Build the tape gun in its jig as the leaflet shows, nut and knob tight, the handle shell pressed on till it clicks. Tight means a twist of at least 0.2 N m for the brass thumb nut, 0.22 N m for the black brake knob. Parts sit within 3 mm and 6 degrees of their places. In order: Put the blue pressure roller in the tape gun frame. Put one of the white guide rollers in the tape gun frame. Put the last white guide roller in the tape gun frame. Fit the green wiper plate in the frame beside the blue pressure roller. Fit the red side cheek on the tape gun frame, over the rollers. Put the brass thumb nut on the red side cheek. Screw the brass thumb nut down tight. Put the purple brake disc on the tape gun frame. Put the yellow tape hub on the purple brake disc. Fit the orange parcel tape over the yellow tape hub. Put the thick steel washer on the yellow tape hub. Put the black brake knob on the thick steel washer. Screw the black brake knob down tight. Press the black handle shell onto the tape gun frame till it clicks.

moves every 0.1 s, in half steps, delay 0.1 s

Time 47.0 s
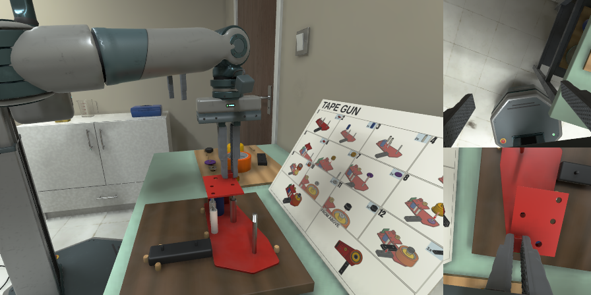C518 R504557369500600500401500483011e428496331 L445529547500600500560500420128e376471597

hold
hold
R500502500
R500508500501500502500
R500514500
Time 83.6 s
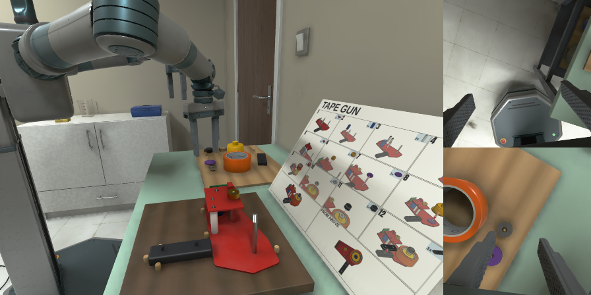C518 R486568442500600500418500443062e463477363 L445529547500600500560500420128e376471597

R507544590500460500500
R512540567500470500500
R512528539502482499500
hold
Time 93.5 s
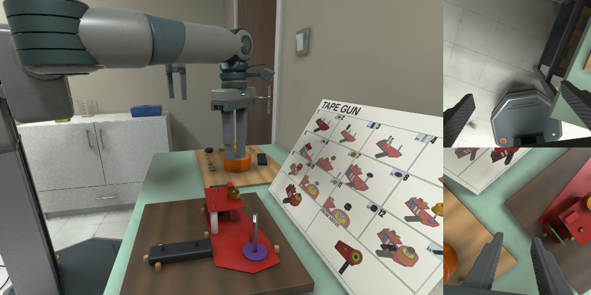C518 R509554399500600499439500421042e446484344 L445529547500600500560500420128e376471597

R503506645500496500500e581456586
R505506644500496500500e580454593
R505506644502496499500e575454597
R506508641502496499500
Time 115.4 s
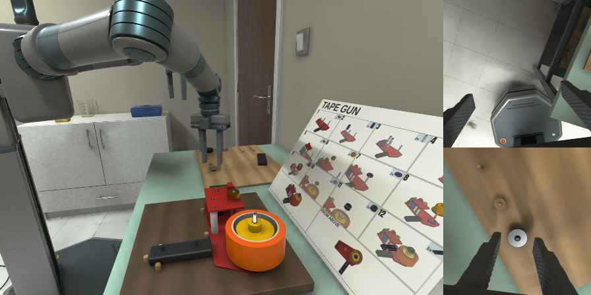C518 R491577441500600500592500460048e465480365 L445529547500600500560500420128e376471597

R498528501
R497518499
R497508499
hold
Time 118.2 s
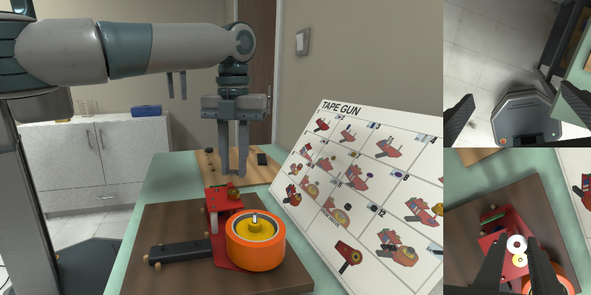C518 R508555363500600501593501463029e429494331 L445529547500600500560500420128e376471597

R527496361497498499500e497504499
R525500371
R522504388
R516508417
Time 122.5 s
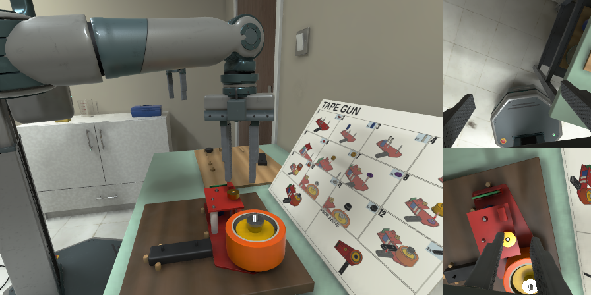C518 R509555365501600499598499481039e430493332 L445529547500600500560500420128e376471597

R471504643501478502500
R471506643503478501500
R469506643503478501513
R470508641502478499500
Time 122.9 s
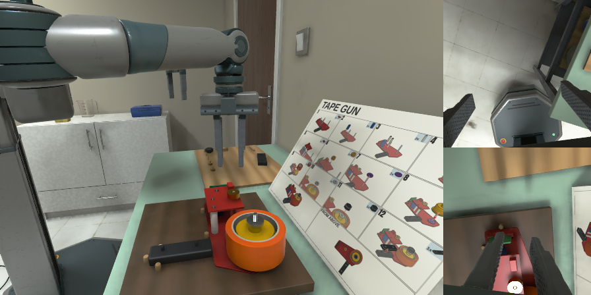C518 R504556388500600500600500493040e438489337 L445529547500600500560500420128e376471597

R470508641502478499500
R470510641501478502500
R471510643503478501500
R470512641503478501500
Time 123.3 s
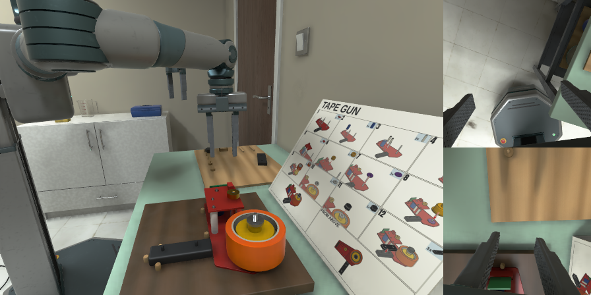C518 R500558411500600499600500506052e449484346 L445529547500600500560500420128e376471597

R470512641502478499500e577466587
R470512641502478499500e577460596
R472514640500478500500e577462605
R472514640500478500500
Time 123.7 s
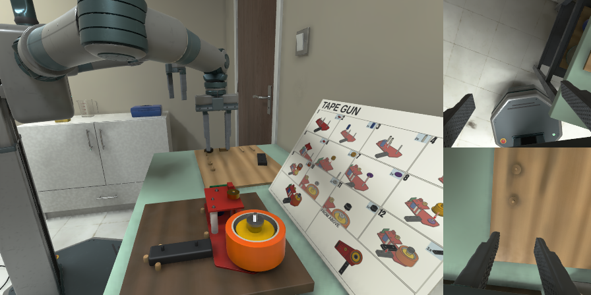C518 R496560435500600500598500518052e461478361 L445529547500600500560500420128e376471597

R472516640500478500500
R471518638503478501500
R471520638503478501500
R471524638503478501500
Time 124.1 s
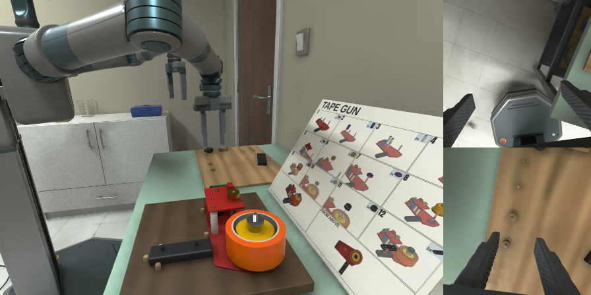C518 R492563457500600499595500530052e472474380 L445529547500600500560500420128e376471597

R472526640502478499500e549496634
R472532635502478499500e541502638
R473534628502478499500e533508635
R477536604502482499500
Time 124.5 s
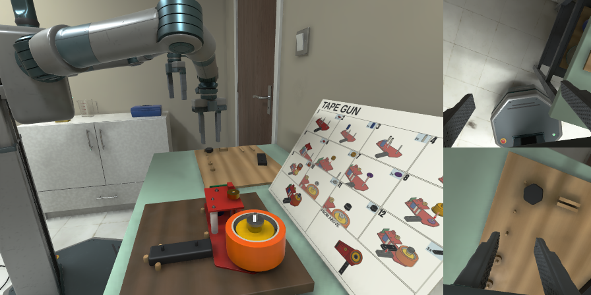C518 R487568480500600500591500542052e479474402 L445529547500600500560500420128e376471597

R483532575502488499500
R489522543
R494510520
hold
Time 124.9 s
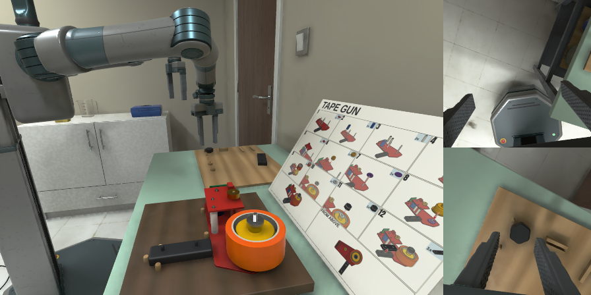C518 R485573492500600500588500548052e481476412 L445529547500600500560500420128e377471597

hold
R496498502
hold
R498506501
R500522500
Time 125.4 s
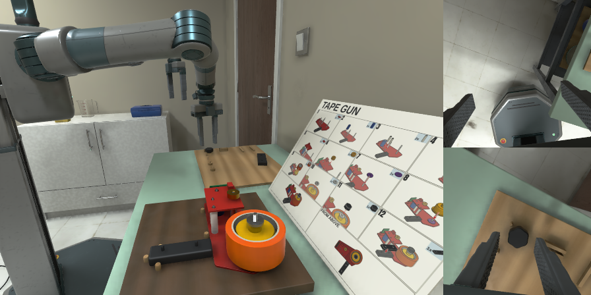C518 R485574492500600500588500548052e481477412 L445529547500600500560500420128e376471597

R501536502
R501544502
R498536501
R497522499
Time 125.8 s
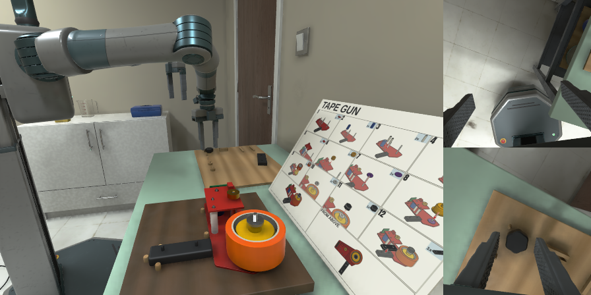C518 R485580492500600500588500548052e482480413 L445529547500600500560500420128e377471597

hold
hold
R497498499500500500477
R498498501
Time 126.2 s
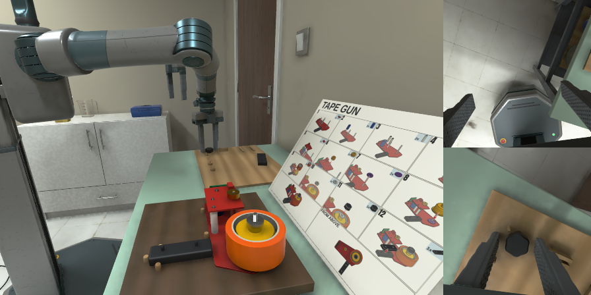C518 R485582492500600500588500548034e482481413 L445529547500600500560500420128e377471597

hold
hold
R496484500499500498494
R496458500
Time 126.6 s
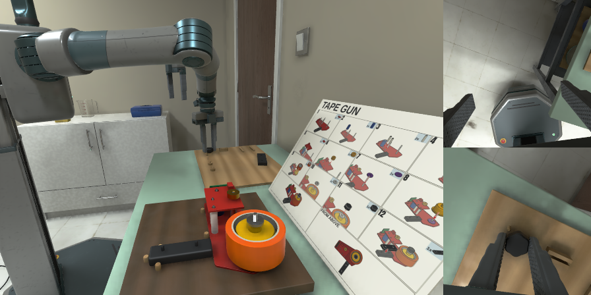C518 R485581492500600500588500548033e482481413 L445529547500600500560500420128e377471597

R498434487500498500500e496464482
R503420465500494500500
R509422431500488500500
R516432399500486500500
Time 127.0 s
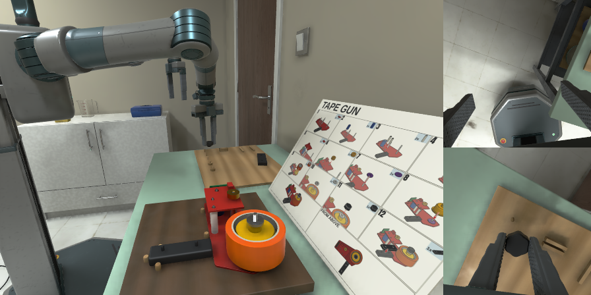C518 R486570488500600500586499550033e480475407 L445529547500600500560500420128e377471597

R519444378498484501500
R522454365498484501500
R520462362498484501500e457500377
R522466361498484501500e449504376
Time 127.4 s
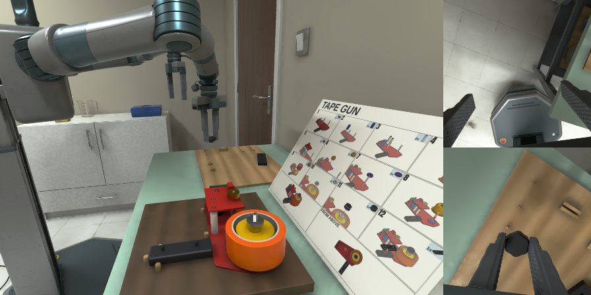C518 R490562467500600501581499558033e474473385 L445529547500600500560500420128e376471597

R521470359498484501500e443510376
R523474358498484501500
R522476356497484499500
R522480356499484498500
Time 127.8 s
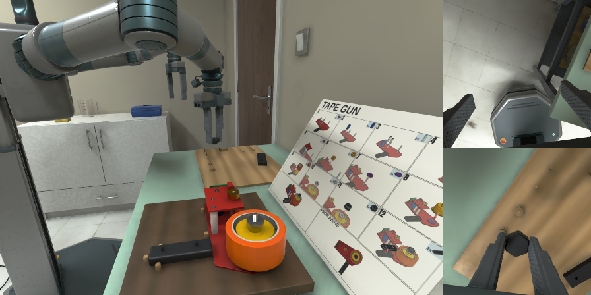C518 R494558444500600501576500565033e464476365 L445529547500600500560500420128e376470597

R522480356499486498500
R522482356498486501500
R524482356498484501500
R524484356498484501500
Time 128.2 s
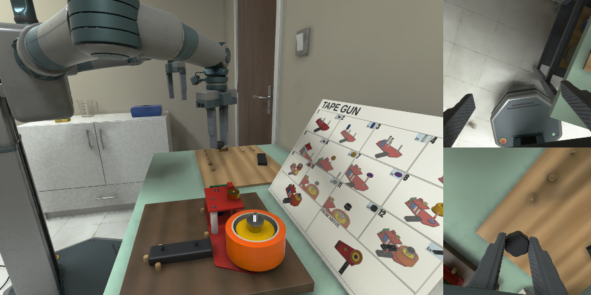C518 R499555420500600501570500572033e452482349 L445529547500600500560500420128e376470597

R522486356497484499500e432538437
R522486356499484498500e432538446
R521488355497484499500e437538452
R523488354497484499500e446534461
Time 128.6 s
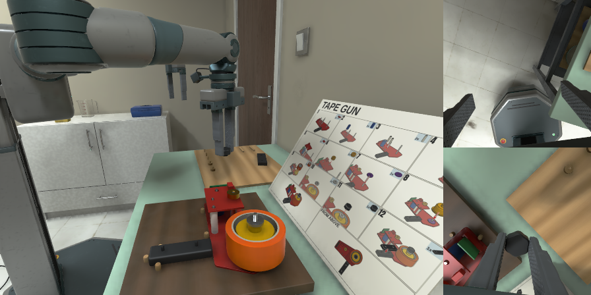C518 R503553396500600501563499578033e440488338 L445529547500600500560500420128e376471597

R522490356497484499500
R522492356498484501500
R524494356499484498500
R523494354497484499500
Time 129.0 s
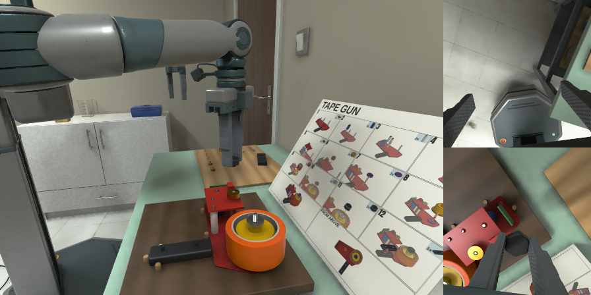C518 R507552373500600501555500583033e432492333 L445529547500600500560500420128e376471597

R524496356497484499500e480516490
R524498356497484499500
R523502363497486499500
R520504375497486499500
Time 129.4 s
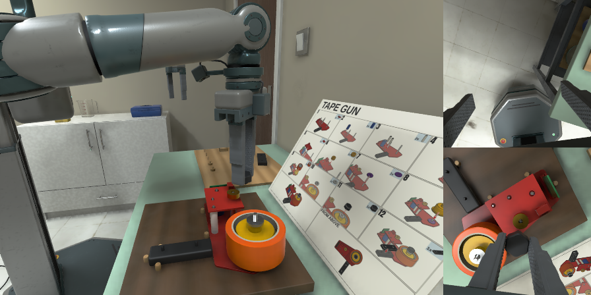C518 R511553349499600501548499588033e428495331 L445529547500600500560500420128e376471597

R516506399
R511506430497494499500
R507504459497496499500
hold
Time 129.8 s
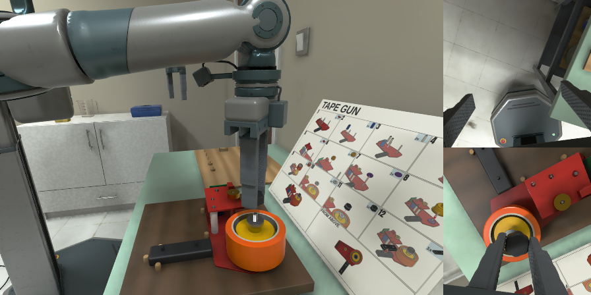C518 R514554336500600500544500590033e429494331 L445529547500600500560500420128e376471597

hold
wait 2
R496498502
R496502502
R496506500502500499500
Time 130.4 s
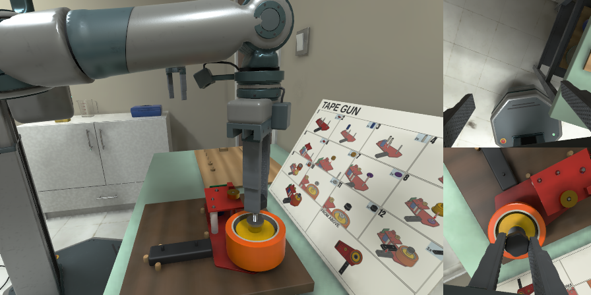C518 R514554335500600500543500590033e429493331 L445529547500600500560500420128e376471597

R496510500
R496512500
R496512500
R496512500
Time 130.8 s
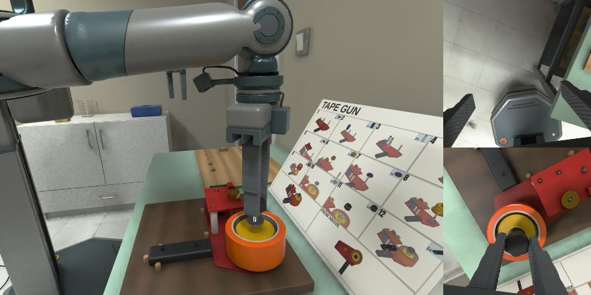C518 R514556335500600500543500590033e428494331 L445529547500600500560500420128e376471597

R496512502
R496512502
R496512502
hold
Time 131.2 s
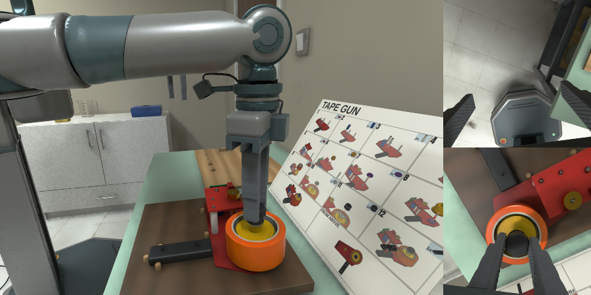C518 R514559335500600500543500590033e428494331 L445529547500600500560500420128e376471597

hold
hold
hold
R498500501500546500500e502508504
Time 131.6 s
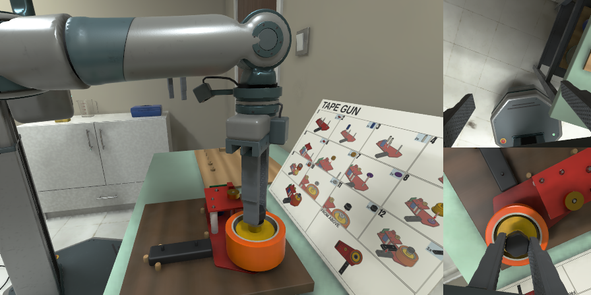C518 R514559335500600500543500590033e428494331 L445529547500600500560500420128e376471597

R498500501500592500500
R498500501502628499500
R498500501502642499500e505502502
R497500499500648500500
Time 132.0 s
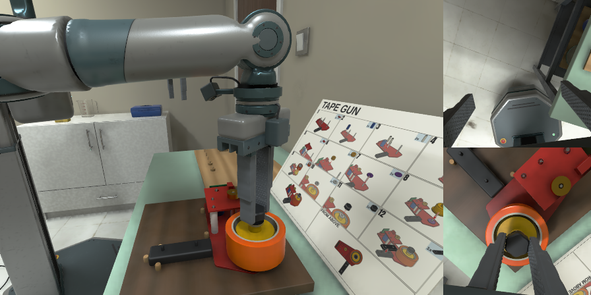C518 R514559335500600500580500560033e428494331 L445529547500600500560500420128e376471597

R497500499500650500500e504504503
R498500501500650500500
R498500501500650500500
R498500501500648500500e506504504
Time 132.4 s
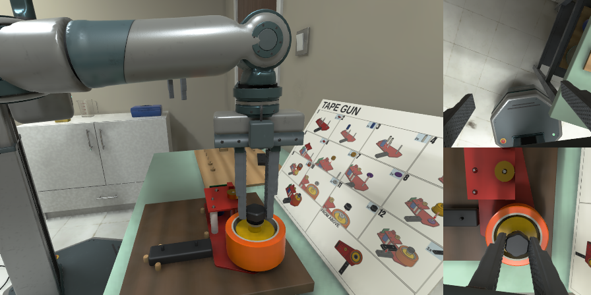C518 R514560335500600500598500481033e428495331 L445528547500600500560500420128e376471597

R498500501500648500500
R498500501500650500500
R498500501502650499500e505500502
R498500501502650499500
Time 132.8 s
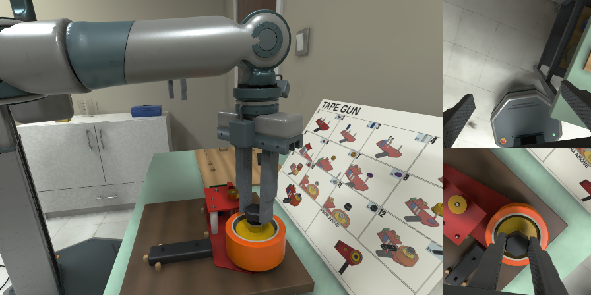C518 R514560335500600500552500415033e428495331 L445529547500600500560500420128e376471597

R498500501502650499500e504506503
R498500501502650499500
R498500501502648499500
R498500501502648499500e501504502
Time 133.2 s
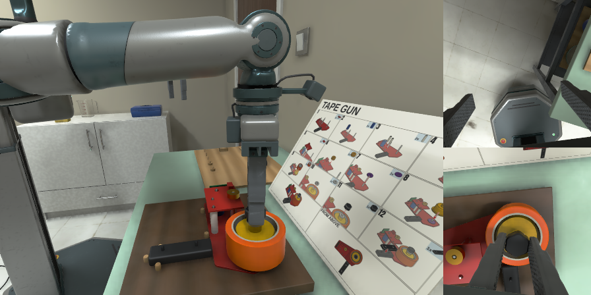C518 R514560335500600500471500404033e428496331 L445529547500600500560500420128e376471597

R498500501502650499500
R498500501502650499500e504506503
R498500501502650499500
R498500501502650499500e504506503
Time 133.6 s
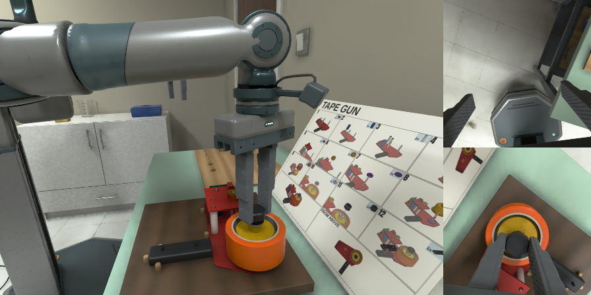C518 R514560335500600500410500456033e428496331 L445529547500600500560500420128e376471597

R498500501502650499500
R498500501502648499500
R498500501502648499500e501504502
R498500501500650500500
